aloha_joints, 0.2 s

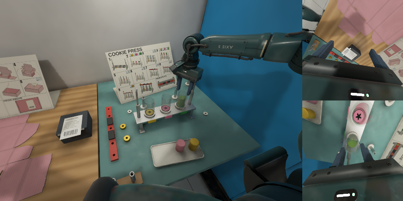R joints 110 53 -116 88 -78 81 94, 504 -327 163, 0 0 -100, 88 47 0, 46. L joints 119 63 -100 99 -74 104 -24, 431 340 295, 0 0 -100, 88 48 0, 110. Torso joints 376. Base. Head -19 41. Camera 109 -27 511, 71 -24 -66, -33 -95 0
[2.080, 1.107, -1.737, 1.731, -1.295, 1.820, -0.426, 1.00, 1.927, 0.926, -2.021, 1.544, -1.353, 1.419, 1.635, 0.42, 0.376, 0.000, 0.000, 0.000, -0.332, 0.721]

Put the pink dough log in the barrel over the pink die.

[2.080, 1.107, -1.737, 1.731, -1.295, 1.820, -0.426, 1.00, 1.931, 0.926, -2.020, 1.543, -1.351, 1.424, 1.635, 0.42, 0.376, 0.000, 0.000, 0.000, -0.334, 0.721]
